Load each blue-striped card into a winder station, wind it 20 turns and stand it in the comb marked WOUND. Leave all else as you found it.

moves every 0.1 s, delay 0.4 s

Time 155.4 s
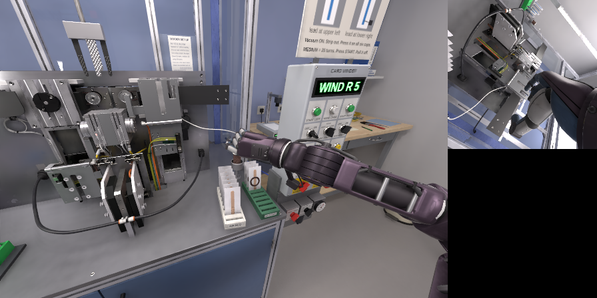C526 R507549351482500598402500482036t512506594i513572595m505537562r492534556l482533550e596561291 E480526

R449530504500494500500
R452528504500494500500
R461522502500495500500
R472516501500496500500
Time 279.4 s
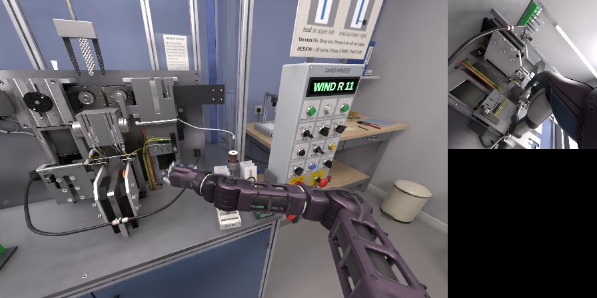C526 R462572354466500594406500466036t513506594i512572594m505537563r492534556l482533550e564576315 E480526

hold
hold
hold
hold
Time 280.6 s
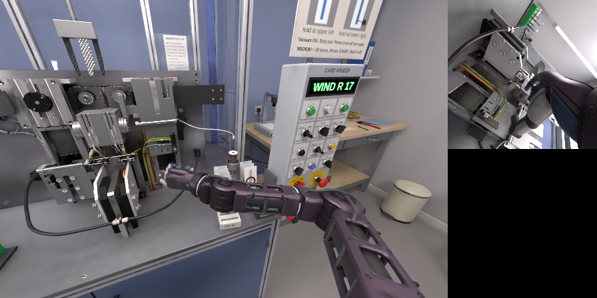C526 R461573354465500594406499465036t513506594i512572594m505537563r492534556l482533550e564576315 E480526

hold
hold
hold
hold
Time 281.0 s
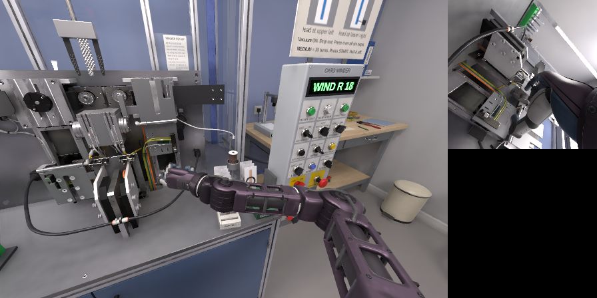C526 R461573354465500594406499465036t513506594i512572594m505537563r492534556l482533550e564576315 E480526

hold
hold
hold
hold
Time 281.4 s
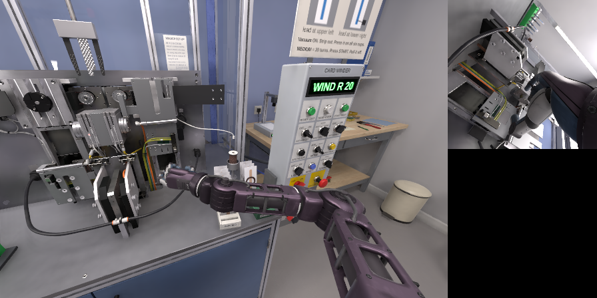C526 R461573354465500594406499465036t513506594i512572594m505537563r492534556l482533550e564576315 E480526

hold
hold
hold
hold
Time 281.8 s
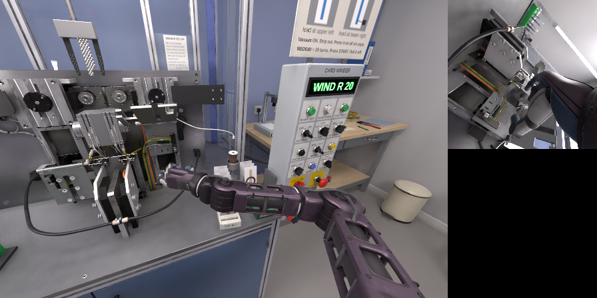C526 R461573354465500594406499465036t513506594i512572594m505537563r492534556l482533550e564576315 E480526

hold
hold
hold
hold
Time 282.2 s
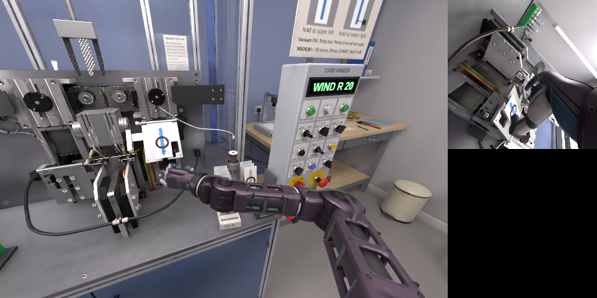C526 R461573354465500594406499465036t513506594i512572594m505537563r492534556l482533550e564576315 E480526

hold
hold
hold
hold
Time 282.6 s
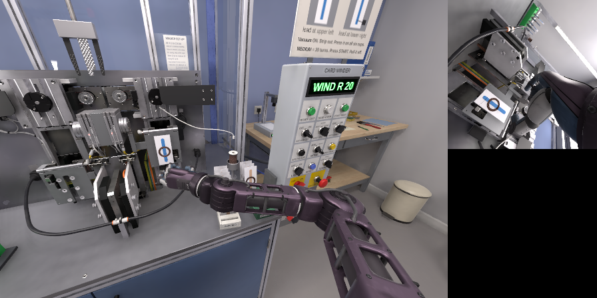C526 R461573354465500594406499465036t513506594i512572594m505537563r492534556l482533550e564576315 E480526

hold
hold
hold
R494504507
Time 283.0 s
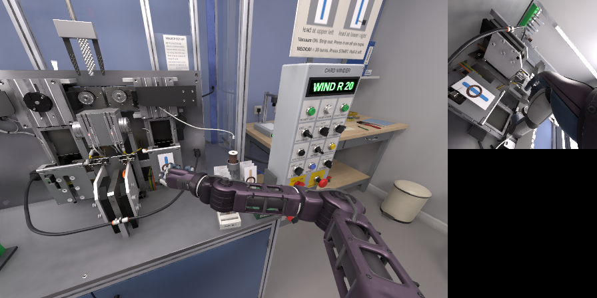C526 R461573354465500594406499465036t513506594i512572594m505537563r492534556l482533550e564576315 E480526

R487509516
R479516526
R474520532
R471522536
R472520536
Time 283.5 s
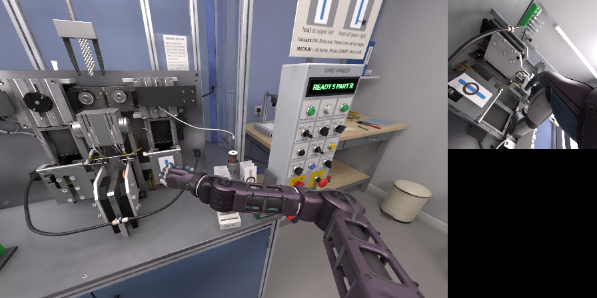C526 R460574357465500594406499465036t513506594i512572594m505537563r492534556l482533550e561577316 E480526

R477516532
R483511528
R487507525
R489505524
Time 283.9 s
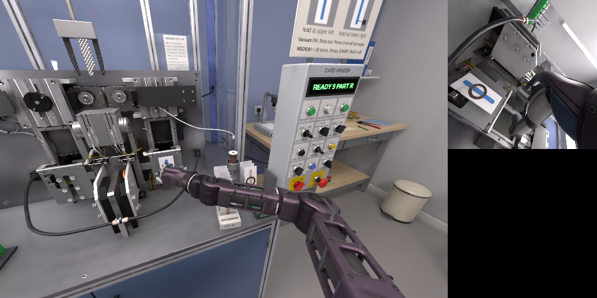C526 R450582370465500594406500465036t513506594i512572594m505537563r492534556l482533550e548582318 E480526

R490503522
R492502519
R495501511
R498500504
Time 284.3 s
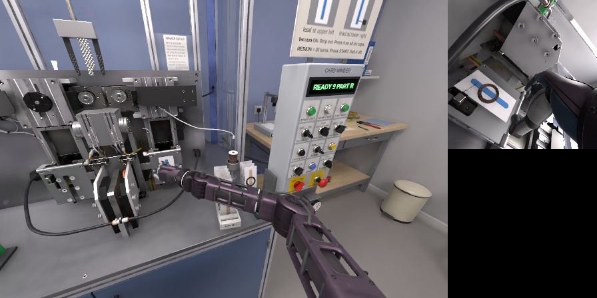C526 R443586382465500594406499465036t513506594i512572594m505537563r492534556l482533550e538584318 E480526

hold
hold
hold
hold
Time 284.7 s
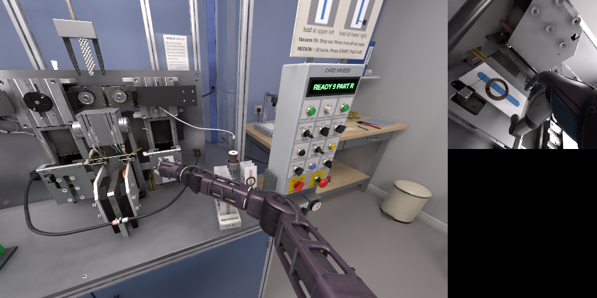C526 R441587388465500594406499465036t513506594i512572594m505537563r492534556l482533550e533583319 E480526

hold
R497499502
R495499506
R495499507
R496499505
R497499504
R497499504
